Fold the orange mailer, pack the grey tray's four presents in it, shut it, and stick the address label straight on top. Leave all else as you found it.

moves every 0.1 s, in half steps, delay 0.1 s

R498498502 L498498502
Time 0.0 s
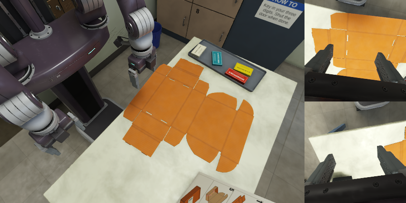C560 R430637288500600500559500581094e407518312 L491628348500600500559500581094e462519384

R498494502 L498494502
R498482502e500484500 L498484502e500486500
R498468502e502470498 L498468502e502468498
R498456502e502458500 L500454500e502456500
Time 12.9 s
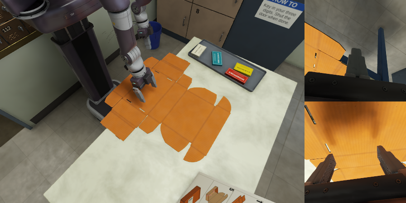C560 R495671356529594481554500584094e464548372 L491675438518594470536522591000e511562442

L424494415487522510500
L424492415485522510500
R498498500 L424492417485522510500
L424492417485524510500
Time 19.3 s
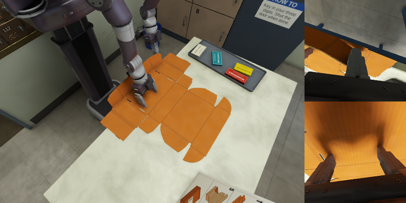C560 R497681355529594481554500584093e465559371 L508671420520588457560524577000e513554438

L524482454
L510486442
L495488434
L475490435
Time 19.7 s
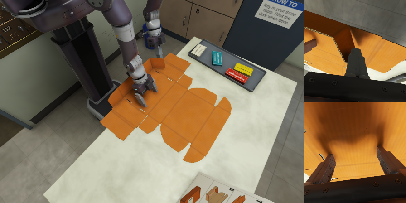C560 R497681355529594481554500584093e465559371 L510668409520588457559523577000e508549427

L458494443
L444502457
L437510470
L435520483
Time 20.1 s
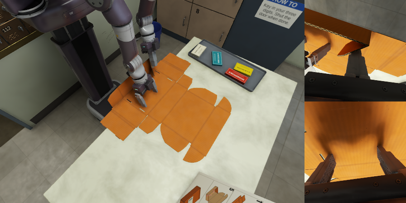C560 R497681355529594481554500584093e465559371 L499668399521588457559523577000e496550414

L440526492
L448530501
L462524505
L491482505
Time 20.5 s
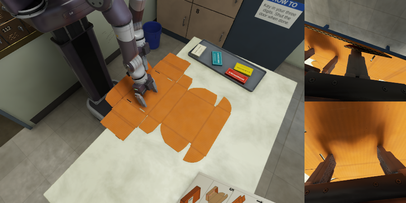C560 R497681355529594481554500584093e465559371 L489673398521588457559524577000e487557408

L516436500502500500500
L526408499504500497500
L520408501504500497500
L510442501504500497500
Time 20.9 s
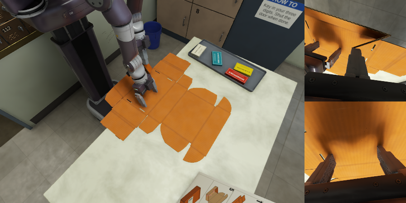C560 R497681355530594481554500584093e465559371 L492657399522588459560522577000e488539411

L504478499
hold
hold
hold
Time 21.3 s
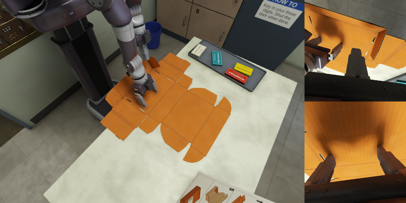C560 R497681355529594481554500584093e465559371 L492654399522589459560520577000e487536411

hold
L502500498
hold
hold
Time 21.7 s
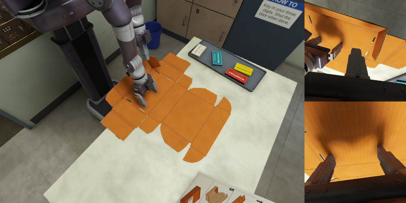C560 R497681355529594481554500584093e465559371 L492655399522589459560520577000e487536411

hold
L545488506501500496500
L588476512505500489500
L609472514504498485500
L606480510504498485500
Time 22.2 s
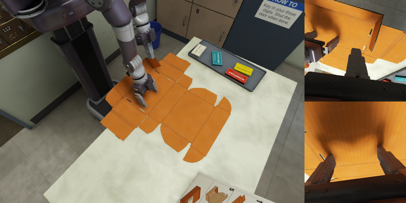C560 R497681355529594481554500584093e465559371 L504651401527588461561516578000e496532418

L603498504504498487500
L599518499505498489500
L596536491505500489500
L591550486505500489500
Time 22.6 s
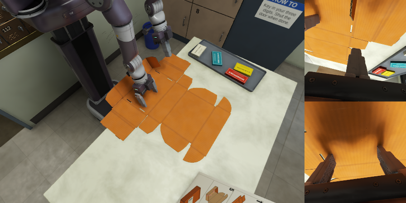C560 R497681355529594481554500584093e465559371 L526652401534586463561509579000e505536425

L591556484505498489500
L591556486503498490500
L591556486503500490500
L583552487503500492500
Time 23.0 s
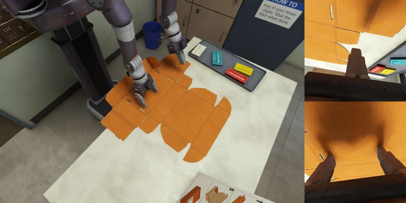C560 R497681355529594481554500584093e465559371 L546664398540585466561503579000e511550426

L551532491
hold
hold
hold
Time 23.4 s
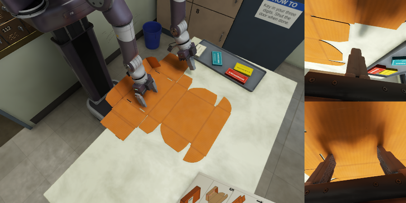C560 R497681355529594481554500584093e465559371 L555670396542584466561501579000e513556427

L500500498
hold
L500500498
hold
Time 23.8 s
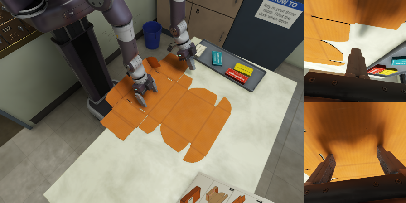C560 R497681355529594481554500584093e465559371 L555670396543584466561501579000e513556427

L498500498
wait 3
L500530498502500498500
L497558496
L496552497
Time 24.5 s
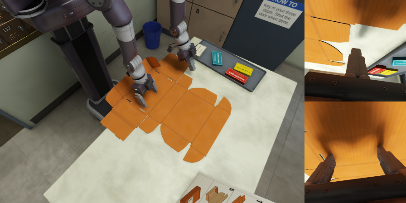C560 R497681355529594481554500584093e465559371 L555675396543584467561500579000e512563426

L495528495500498498500
L491510491
L488500485
L490490487
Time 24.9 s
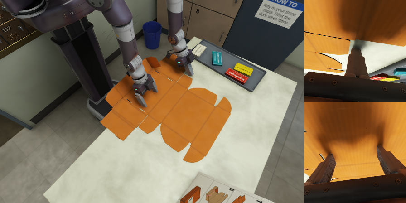C560 R497681355529594481554500584093e465559371 L554680394544584467561499580000e511566425

L495478493
L493468491
L490464487
L488462483
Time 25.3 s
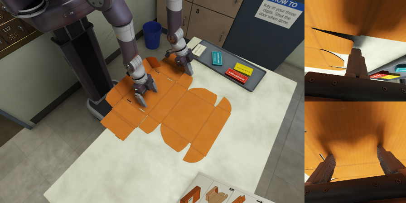C560 R497681355529594481554500584093e465559371 L553675393545583468560499580000e510560423

L488466483
L503490506
L520518528
L522540527
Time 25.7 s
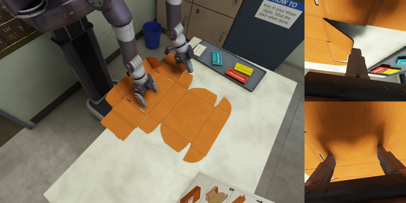C560 R497681355529594481554500584093e465559371 L553671393544584468560499580000e511558425

L507548509
L493536493
L486516484
L486494486
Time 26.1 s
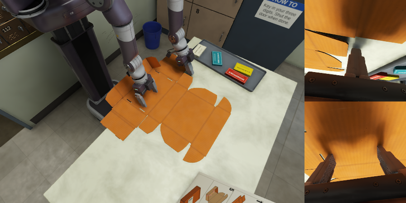C560 R497681355529594481554500584093e465559371 L554679394544584467561499580000e511566425

L493478491
L490466489
L488460483498500502500
L480462472489502510500
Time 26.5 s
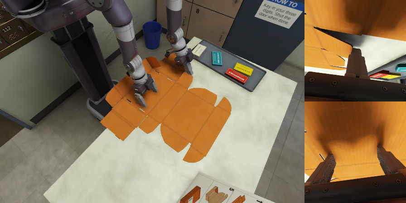C560 R497681355529594481554500584093e465559371 L552674392544584467560499580000e510559423

L473466463482502517500
R496516503 L466472454481502521500
L458482445483502524500
L458492443489502522500
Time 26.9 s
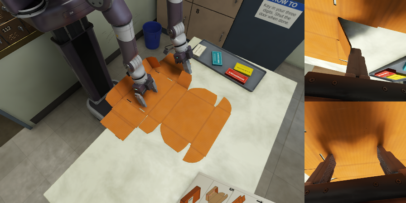C560 R497681356529594481554500584093e465559371 L546667385534584458560515578000e510553421

L460502445492502517500
L461516449493502511500
L464528454495500507500
L471538464
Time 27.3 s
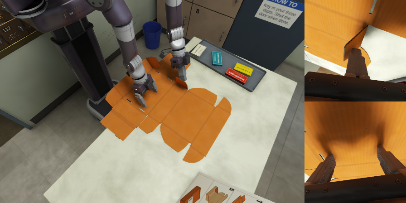C560 R497681356529594481554500584093e465559371 L538669373524585453559526577000e506557416

L478540475
L486536484
R496508501500500500500 L493530491
R491472495498506498500 L496518497
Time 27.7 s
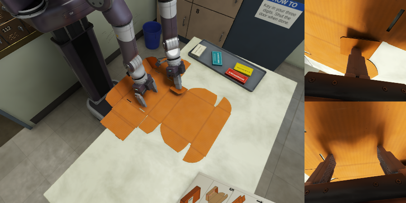C560 R497681356529594481554500584093e465559371 L534677368524585452558527577000e503565413

R500500500500500500500 L498498500
hold
hold
hold
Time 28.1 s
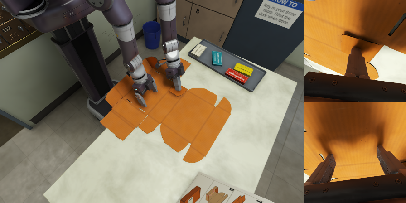C560 R497681355529594482554500584093e465559371 L534678368524585452558527577000e503564413

hold
R489456495498508498493 L482476498502500498500
R480418487497514494483 L464452499503500494500
R465410482499514494500 L456442502507500489500
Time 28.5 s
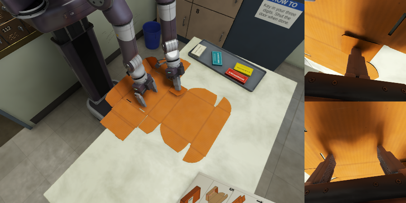C560 R496675355529593480557500582077e465550371 L532675367525585453559526577000e501559411

R445428479501510494479 L455450508510500485510
R426450476503506494500 L457462512515500480509
R412468474505504493479 L456476520519500479540
R403476473507502491500 L447504529525500491540
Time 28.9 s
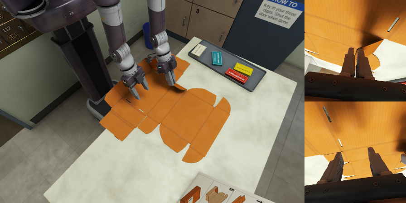C560 R483662350533592479562496579041e458539364 L523665370535585460561512578008e491549406

R402478473507500491479 L440532534526500500540
R402478475507500491500 L455556524522500511540
R402480479509500493486 L478566513516500516540
R408488492509500493500 L493550507508500511513
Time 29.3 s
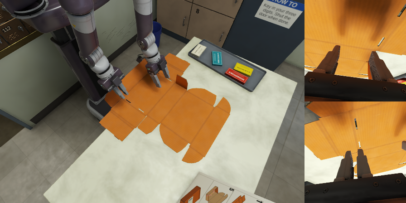C560 R463657345539591484561487578000e444535348 L513674375533591474561500579090e487555402

R413500510509500495500 L497528504
R416516536510500497500 L498514502
R424530553510500499500 L498512502500502500500
R440546561510498501500 L500514502
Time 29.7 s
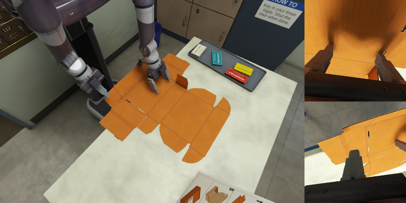C560 R445659348543590491560479577000e432542337 L512680375530593476561501579094e487559402

R459554556510498503500 L500516502
R479538535 L500518502
hold
R500500502500500502500
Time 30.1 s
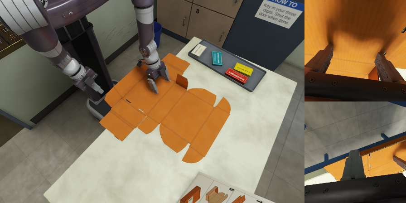C560 R437667358542591496560475576000e429553335 L512680375530592476561500579094e487560402

R502498500
R504504499
R512532496496502497500
R521558491493502493500
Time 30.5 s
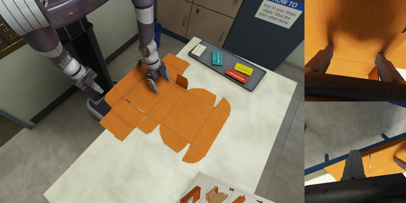C560 R437668358542591496560476576000e431555336 L512680375530592476561500579094e487560402

R524552485493502493500
R523528479495502495500
R523498475497502496500
R523478473
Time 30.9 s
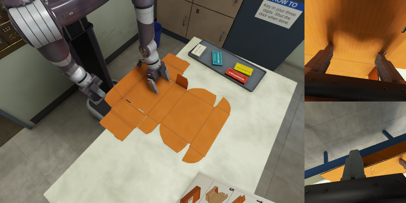C560 R442677354546588491560476576000e432562337 L512680375530592476561500579094e488560402

R531470474
R538470481
R543470486
R546472494
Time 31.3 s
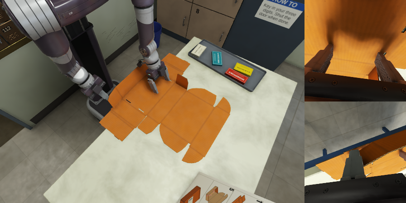C560 R448671349546588491560476576000e436554339 L512680375530592476561500579094e487560402

R553474507
R559478520
R557486537
R551496548
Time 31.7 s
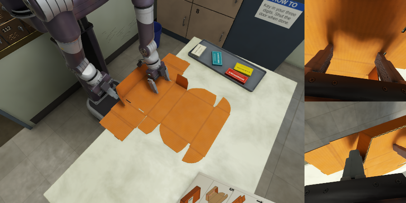C560 R460667351546588491560476576000e447548349 L512680375530592476561500579094e487560402

R538506557
R526514561
R510524561
R500532557
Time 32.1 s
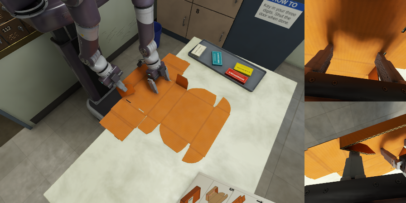C560 R467668363546588491560476576000e456551364 L512680375530592476561500579094e487560402

R492536545
R490528532
R499484506500500500500
R509434481498500502500
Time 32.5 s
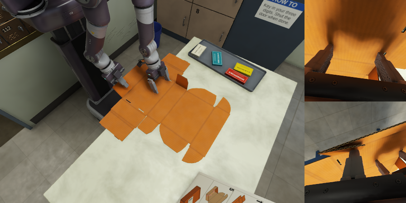C560 R465674372546588491560476576000e458555372 L512680375530592476561500579094e487560402

R511406474496500503500
R506408481497500504500
R503442490
R503478494
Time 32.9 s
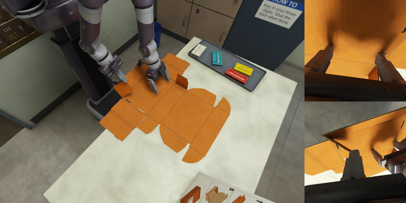C560 R467656368545589489561479577000e455537370 L512680375530592476561500579094e487560402

hold
Re510500499
hold
hold
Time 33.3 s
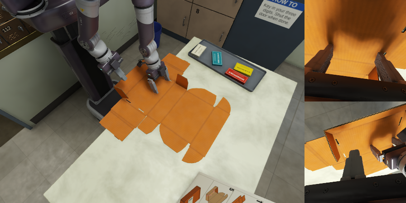C560 R467655368544589489561479577000e456536370 L512680375530592476561500579094e487560402

hold
hold
R508486457492500499500
R514474411486500500500
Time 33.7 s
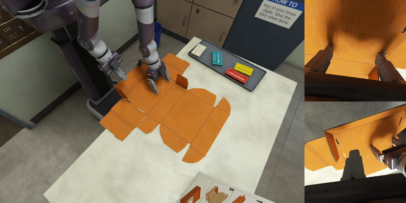C560 R467655367544589488561480577000e455535367 L512680375530592476561500579094e487560402

R518474393486500500500
R520480392484502500500
R525498400486502502500
R530518407488502502500
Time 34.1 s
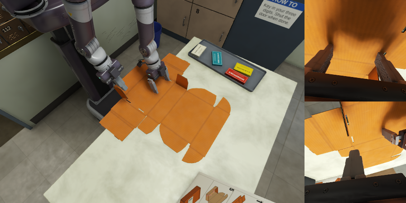C560 R471650345545587478561488578000e448531354 L512680375530592476561500579094e488560402

R534538411488500502500
R537550412488500502500
R539556414490500501500
R539556416490502499500 L500518502500500500500
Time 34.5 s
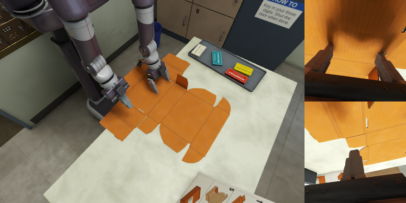C560 R478659326544585472561495579000e448542346 L512680375530593476561500579094e487560402

R539556416490502499500
R536552423490500501500
R522532453494500501500
R508510483
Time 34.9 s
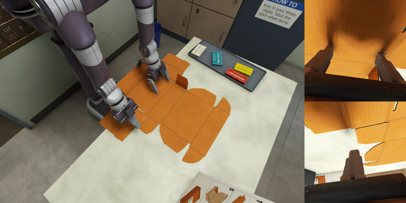C560 R485670309543584466561500579000e447555341 L512680375530593476561500579094e487560402

R502500500
hold
hold
hold
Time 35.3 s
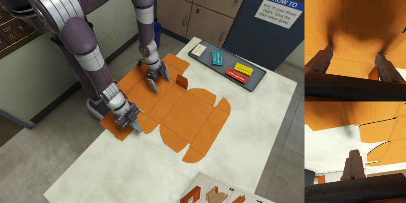C560 R485671308543583466562500579000e447556341 L512680375530592476561500579094e487560402

R502502500
R504502501
R504502501
hold
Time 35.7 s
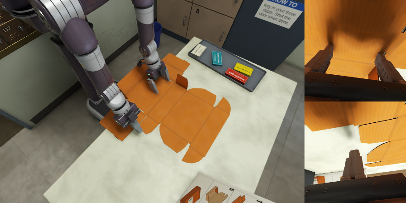C560 R486671308543583466562500579000e447556341 L512680375530592476561500579094e487560402

hold
R502532500
R504560499
R504554501
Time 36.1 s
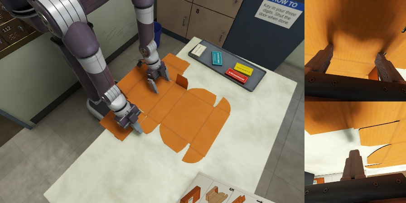C560 R486678308543584466562500579000e448563341 L512680375530592476561500579094e487560402

R504528503
R507510509
R512500515
R510490513
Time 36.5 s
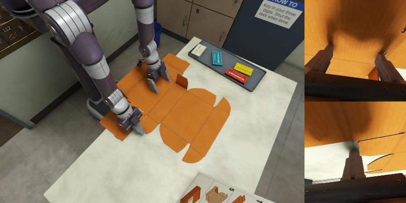C560 R488681309543583466562500579000e448566343 L512680375530592476561500579094e488560402

R507480509
R508470511
R510466515
R515464520
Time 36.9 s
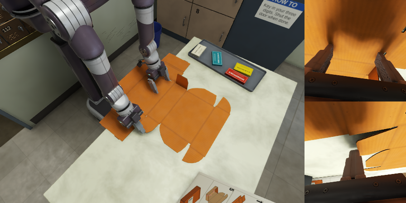C560 R488675310543583465562501578000e450560343 L512680375530592476561500579094e488560402

R513468518
R497492496
R480520474
R480540474
